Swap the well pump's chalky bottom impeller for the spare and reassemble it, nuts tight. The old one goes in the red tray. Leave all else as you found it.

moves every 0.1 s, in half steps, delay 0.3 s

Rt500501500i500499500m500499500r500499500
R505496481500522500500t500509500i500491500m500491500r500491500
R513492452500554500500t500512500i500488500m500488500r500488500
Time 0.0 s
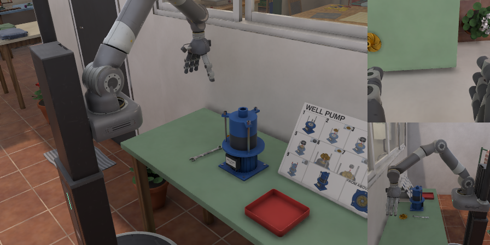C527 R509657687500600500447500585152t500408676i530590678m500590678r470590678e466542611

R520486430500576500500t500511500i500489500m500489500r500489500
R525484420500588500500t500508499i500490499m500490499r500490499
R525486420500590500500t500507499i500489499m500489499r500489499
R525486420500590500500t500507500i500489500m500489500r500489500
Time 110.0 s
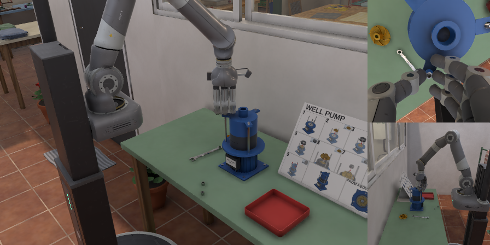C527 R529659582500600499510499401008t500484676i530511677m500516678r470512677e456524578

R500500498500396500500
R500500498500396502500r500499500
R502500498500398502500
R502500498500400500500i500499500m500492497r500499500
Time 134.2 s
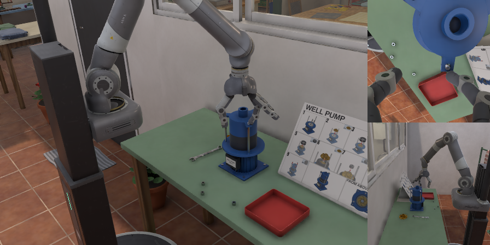C527 R542655559500600499599500515071t500444676i530624657m500539678r470623659e463527572

R511504537t500501500m500498500
Rt500502500i500498502m500494499r500500499
R500500502t500504500i500501500m500499500r500502498
Rt500504500i500500501m500498500r500502498
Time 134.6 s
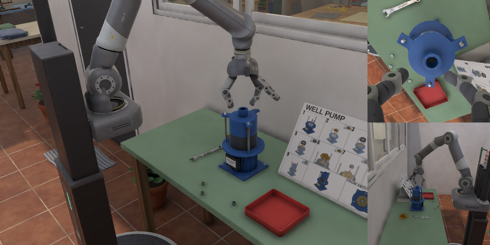C527 R546649575499600499599501516058t500456676i530624657m500537678r470623659e463527576

Rt500501500i500501499m500503501
R500516500t500501500m500501500
R500540500t500503500i500501499m500502500r500505496
R500548500i500502498
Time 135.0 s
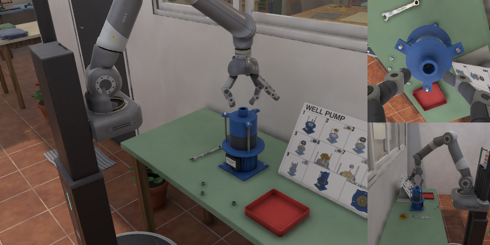C527 R546649576499600499599501516053t500458676i530625657m500534678r470621660e463527576

R502540502i500503497r500503497
R500524500i500504497
R498510498
Ri500503497
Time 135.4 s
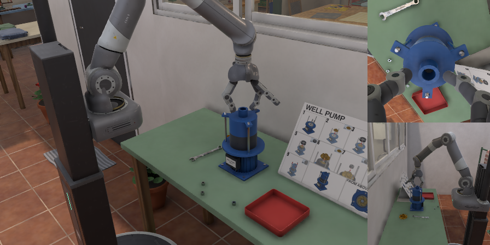C527 R547658576499600500599501516052t500460676i530622660m500536678r470625657e468530577

hold
Rt500501500m500499500
Rt500510500m500491500
Rt500512500m500488500
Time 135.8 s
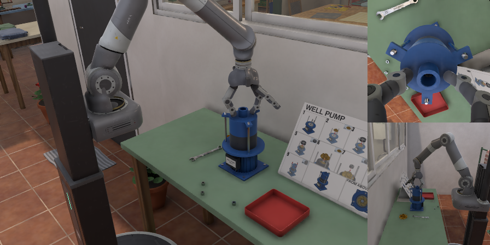C527 R546659576499600500599501516052t500461676i530625657m500536678r470625657e468530577

Rt500512500m500488500
Rt500504499i500499501m500496499r500499501
Rt500509497i500495505m500486495r500495505
Rt500516494i500493506m500474490r500493506
Rt500520492i500493506m500469487r500493506
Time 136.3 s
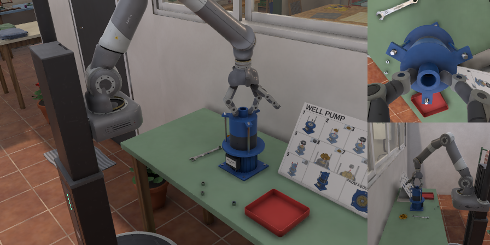C527 R546659575499600500599501516033t500470676i530625657m500527678r470625657e468530577

Ri500492506r500492506
Rt500521493i500492506m500470488r500492506
Ri500492506r500492506
Ri500492505r500492505
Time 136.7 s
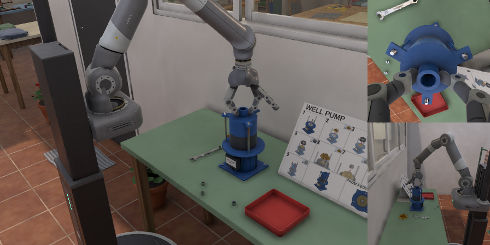C527 R546659575499600500599501516030t500472675i530617663m500525677r470617663e468530577

Ri500492505m500469487r500492505
Ri500493504r500493504
Ri500492504r500492504
hold
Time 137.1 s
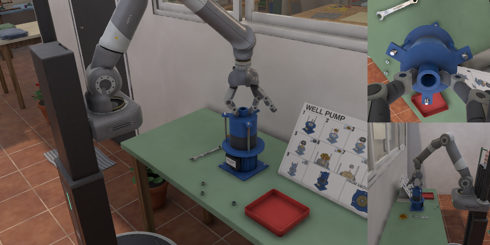C527 R546659575500600500599500516030t500472675i530608670m500525677r470608669e468530577

R500496502i500494503r500494503
Ri500494503r500494503
hold
hold
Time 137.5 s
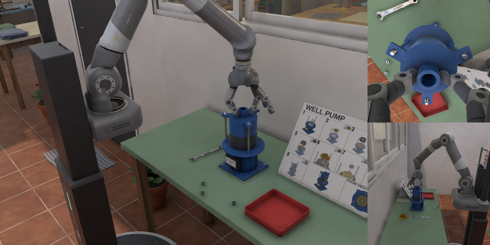C527 R546659576499600500599501516030t500472675i530599674m500525677r470599674e468530577

R500486500
R500476500
R500466500
R500460500
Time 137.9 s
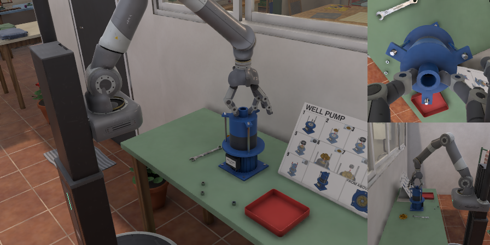C527 R546658576499600500599501516030t500472675i530595676m500525677r470595676e468530577

R500444500
R500430500
R495420493500502500500
R490420483500506500500
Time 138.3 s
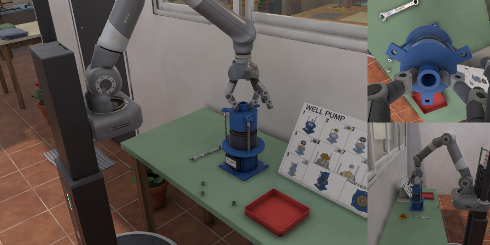C527 R547650576499600500599501516030t500472675i530595676m500525677r470595676e463528576

R476440459500514500500
R461466437500518500500
R453484424500520500500
R454492422500522502500
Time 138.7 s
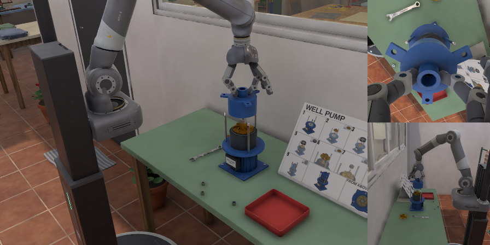C527 R543634569500600500600500508030t500472675i530595676m500525678r470595676e454523573

R455506424500522502500
R458522429500520500500
R463542439498520500500
R469560450498520502500
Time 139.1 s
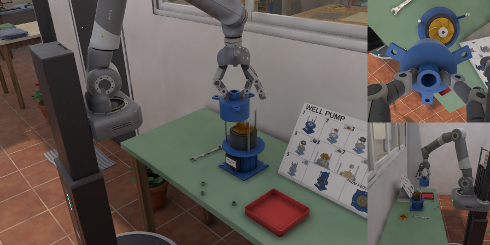C527 R534634555500600500600500494030t500472675i530595676m500525677r470595676e447520568

R477574463500520502500
R482580472500522500500
R485580478498520498500
R490582483498520498500
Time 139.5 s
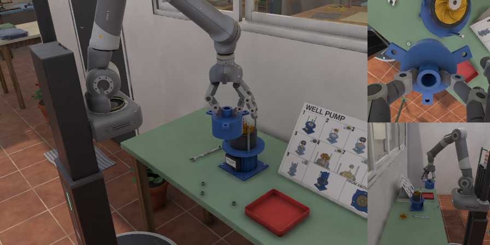C527 R527647543499600500598501479030t500472675i530595676m500525677r470595676e450521566

R492584487500520498500
R492584489500520500500
R495584493500520500500
R495586497500522498500
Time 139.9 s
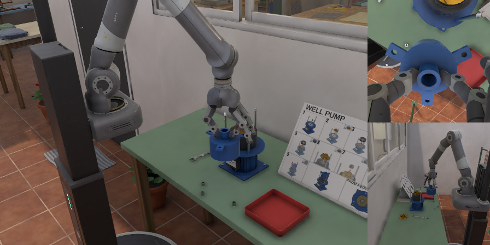C527 R524667539500600500593500463030t500472675i530595676m500525678r470595676e462526567

R497584496500522498500
R498580498500520498500
R498568498500516498500
R498554500500510498500
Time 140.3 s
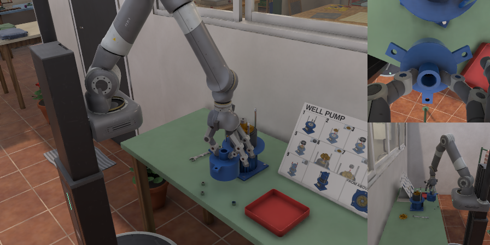C527 R524689537499600500585501447030t500472675i530595676m500525678r470595676e477535565

R500536502500504498500
R500522502
R500508500
R498500500
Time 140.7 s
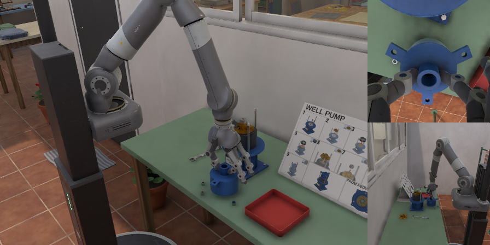C527 R523700537499600500581500441030t500472675i530595676m500525678r470595676e486543563

hold
hold
R500498500t500515495m500476491
Rt500505499m500492498
